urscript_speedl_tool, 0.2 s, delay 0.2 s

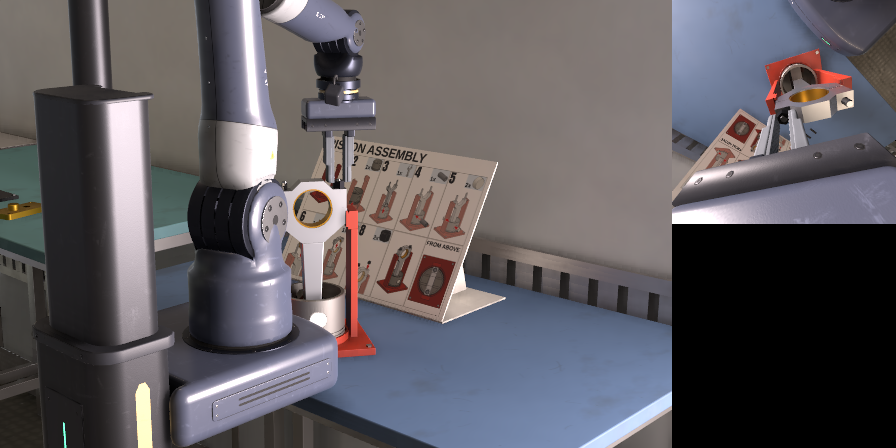R 4 341 1660, 0 100 -1, -98 0 -21, 16. Base. Camera 624, 0 25 97, 100 0 0

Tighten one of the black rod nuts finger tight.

speedl(in_tool([0.000, 0.000, 0.000, 0.00, 0.00, 0.00]), a=5)
rq_move(182)
set_base([0.000, 0.000, 0.00])
